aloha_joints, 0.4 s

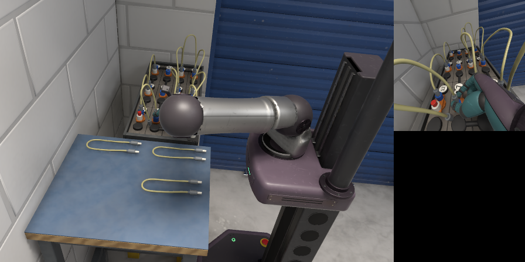R joints -30 77 -59 123 4 -24 137, 469 -284 55, 70 -24 -67, -30 -95 3, 5, tips 20 33 124, 16 60 125, 7 45 63, -10 43 56, -22 42 51. Torso joints 717. Base. Camera 332 763 792, -2 -79 -61, -100 -5 9
[-0.515, 1.336, -1.022, 2.152, 0.065, -0.412, 2.396, 0.05, 0.020, 0.033, 0.124, 0.016, 0.060, 0.125, 0.007, 0.045, 0.063, -0.010, 0.043, 0.056, -0.022, 0.042, 0.051, 0.717, 0.000, 0.000, 0.000]

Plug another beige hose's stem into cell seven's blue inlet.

[-0.496, 1.238, -1.046, 2.164, -0.011, -0.395, 2.382, 0.07, 0.020, 0.032, 0.124, 0.016, 0.060, 0.125, 0.007, 0.045, 0.062, -0.010, 0.042, 0.056, -0.022, 0.042, 0.051, 0.717, 0.000, 0.000, 0.000]
